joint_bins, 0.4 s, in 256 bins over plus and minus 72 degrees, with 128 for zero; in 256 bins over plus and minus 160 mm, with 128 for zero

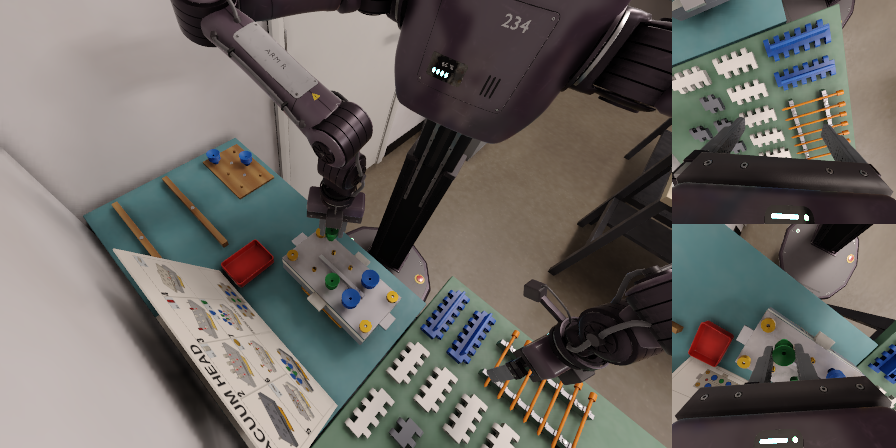R joints 88 34 -109 119 -73 -11 147, 352 -101 159, 0 0 -100, -46 89 0, 29. L joints 111 68 -130 114 -68 -2 -172, 401 331 182, 0 0 -100, -82 57 0, 110. Torso joints 863. Base. Camera 690 57 740, -51 -23 -83, -53 84 9

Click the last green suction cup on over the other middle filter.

132 105 127 112 130 136 132 1 128 128 128 128 128 128 128 255 128 128 128 128
